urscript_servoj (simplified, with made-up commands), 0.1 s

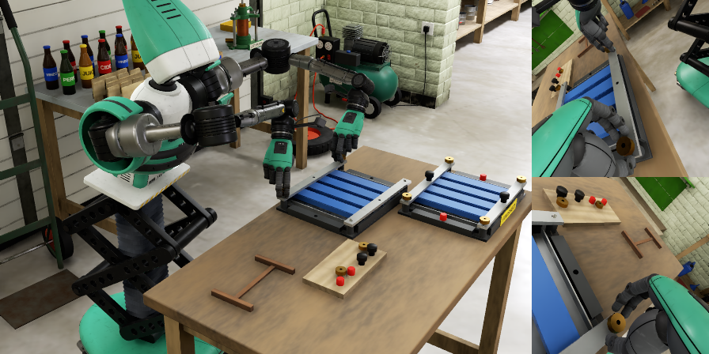R joints 121 -1 -103 92 95 -112 161, 440 42 63, -1 0 -100, 31 -95 0, 28, tips 15 25 124, 24 69 125, 6 68 124, -10 41 60, -22 40 54. L joints 128 71 -117 90 134 -77 -81, 502 318 64, 0 1 -100, 3 100 1, 28, tips 16 -26 124, 24 -68 125, 6 -69 125, -10 -42 60, -22 -41 54. Torso joints 145. Base. Camera 1131 -1456 940, -40 80 -45, 90 44 0
right: servoj([2.1128, -0.0251, -1.7906, 1.6088, 1.6524, -1.9561, 2.8103])
right: rq_move(180)
right: set_thumb([0.015, 0.025, 0.124])
right: set_index([0.024, 0.069, 0.125])
right: set_middle([0.006, 0.068, 0.124])
right: set_ring([-0.010, 0.041, 0.060])
right: set_little([-0.022, 0.040, 0.054])
left: servoj([2.2330, 1.2377, -2.0408, 1.5716, 2.3328, -1.3463, -1.4088])
left: rq_move(181)
left: set_thumb([0.016, -0.026, 0.124])
left: set_index([0.024, -0.068, 0.125])
left: set_middle([0.006, -0.069, 0.125])
left: set_ring([-0.010, -0.042, 0.060])
left: set_little([-0.022, -0.041, 0.054])
set_torso([0.145])
set_base([0.000, 0.000, 0.0000])

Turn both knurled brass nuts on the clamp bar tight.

right: servoj([2.2171, 0.0441, -1.8646, 1.8111, 1.5299, -1.7533, 2.5212])
right: rq_move(178)
right: set_middle([0.006, 0.069, 0.125])
right: set_ring([-0.010, 0.041, 0.062])
right: set_little([-0.022, 0.039, 0.057])
left: servoj([2.2739, 1.3907, -2.0621, 1.7611, 2.1578, -1.1048, -0.9776])
left: rq_move(178)
left: set_thumb([0.016, -0.025, 0.124])
left: set_ring([-0.010, -0.041, 0.065])
left: set_little([-0.022, -0.040, 0.056])
set_torso([0.150])
set_base([0.000, 0.000, -0.0003])
